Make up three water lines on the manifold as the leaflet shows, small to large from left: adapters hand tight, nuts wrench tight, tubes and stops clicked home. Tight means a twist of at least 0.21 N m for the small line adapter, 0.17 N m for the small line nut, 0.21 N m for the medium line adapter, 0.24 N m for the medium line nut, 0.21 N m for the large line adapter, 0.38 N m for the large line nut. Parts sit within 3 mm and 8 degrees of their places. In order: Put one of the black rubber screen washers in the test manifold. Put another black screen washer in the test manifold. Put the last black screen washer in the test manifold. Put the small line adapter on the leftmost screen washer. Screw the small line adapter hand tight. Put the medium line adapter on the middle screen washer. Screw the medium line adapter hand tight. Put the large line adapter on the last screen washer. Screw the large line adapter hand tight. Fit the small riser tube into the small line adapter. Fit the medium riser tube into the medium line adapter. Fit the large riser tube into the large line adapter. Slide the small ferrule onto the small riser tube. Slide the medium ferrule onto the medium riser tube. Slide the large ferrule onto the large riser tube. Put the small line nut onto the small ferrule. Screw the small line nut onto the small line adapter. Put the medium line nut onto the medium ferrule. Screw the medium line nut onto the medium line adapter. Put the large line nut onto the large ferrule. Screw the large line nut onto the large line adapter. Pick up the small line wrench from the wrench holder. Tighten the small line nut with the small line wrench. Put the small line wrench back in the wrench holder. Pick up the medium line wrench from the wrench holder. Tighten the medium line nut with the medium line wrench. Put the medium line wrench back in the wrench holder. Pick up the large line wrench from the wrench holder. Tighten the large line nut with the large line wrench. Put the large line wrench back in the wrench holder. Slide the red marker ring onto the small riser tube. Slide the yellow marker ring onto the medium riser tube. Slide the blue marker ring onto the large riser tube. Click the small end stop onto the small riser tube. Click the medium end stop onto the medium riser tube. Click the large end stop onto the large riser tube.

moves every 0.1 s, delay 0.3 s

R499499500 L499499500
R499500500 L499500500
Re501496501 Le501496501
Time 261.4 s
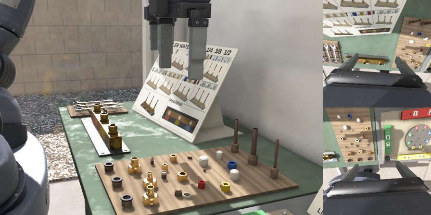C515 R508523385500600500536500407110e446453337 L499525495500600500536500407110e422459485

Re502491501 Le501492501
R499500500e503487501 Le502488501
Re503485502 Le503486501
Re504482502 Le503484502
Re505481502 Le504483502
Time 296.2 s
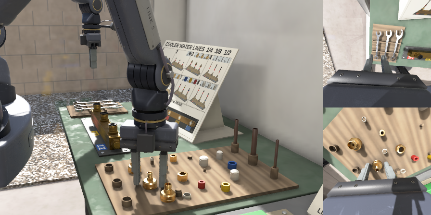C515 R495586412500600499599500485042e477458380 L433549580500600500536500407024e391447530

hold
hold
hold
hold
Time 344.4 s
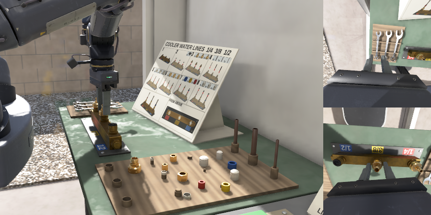C515 R457572499500600499442501582037e479483431 L433549580500600500536500407024e391447530

hold
R500500499500501500463
hold
hold
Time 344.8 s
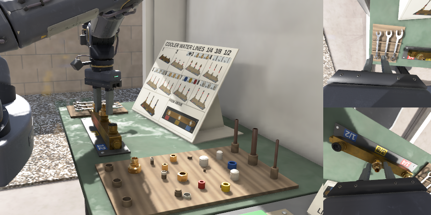C515 R457572499500600500420500560037e480485430 L433550580500600500536500407024e391447530

hold
hold
hold
hold
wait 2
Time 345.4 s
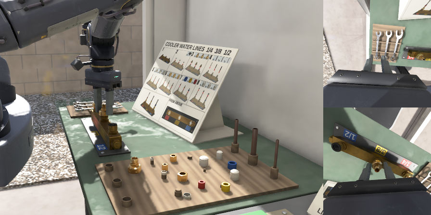C515 R457572499500600500421500561037e480485430 L433550580500600500536500407024e391447530

hold
R499499499500504500500
R499499499500523500500
R499500499500544500500
R499500499500554500500e493491503
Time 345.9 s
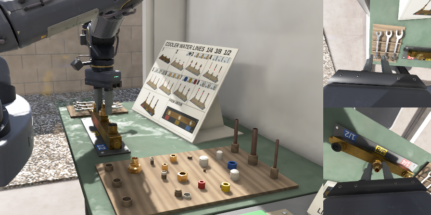C515 R457572499500600500421500561029e480485430 L433550580500600500536500407024e391447530

R499500499500555500500
R499500499500556500500
R499500499500556500500
R499500499500556500500e491489504
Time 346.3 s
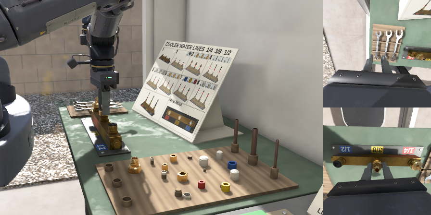C515 R457572499500600500463500593029e478481431 L433550580500600500536500407024e391447530

R499500499500555500500
R499500499500557500500
R499500499500556500500
R499500499500556500500e489491505
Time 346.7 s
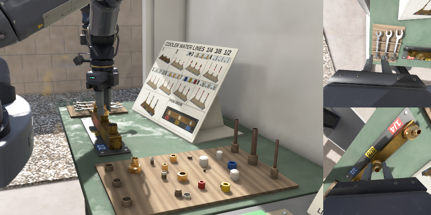C515 R457573499500600500544500590029e474476433 L433549580500600500536500407024e391447530

R499500499500557500500
R499500499500556500500
R499500499500555500500
R499500499500557500500
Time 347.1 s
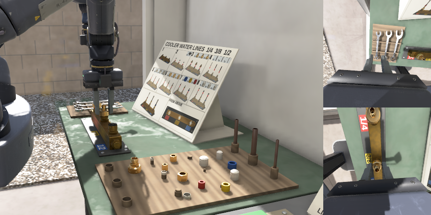C515 R457573499500600500596500528029e469471435 L433550580500600500536500407024e391447530

R499500499500556500500
R499500499500556500500e486493507
R499500499500556500500
R499500499500557500500
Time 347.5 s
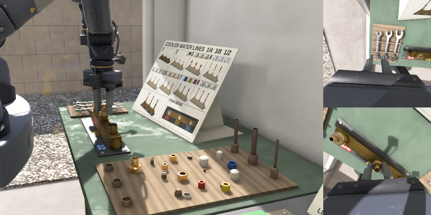C515 R457573499500600500585500447029e462466437 L433550580500600500536500407024e391447530

R500500499500556500500
R500500499500556500500
R500499499500555500500
R500499499500556500500
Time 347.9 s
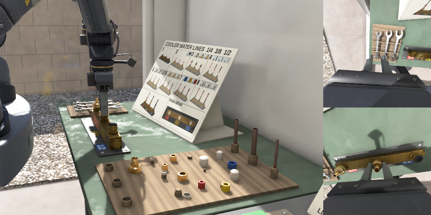C515 R457573499500600500518500402029e454462440 L433550580500600500536500407024e391447531

R500499499500555500500e481498508
R499499499500556500500
R499499499500553500514
R499499499500533500508
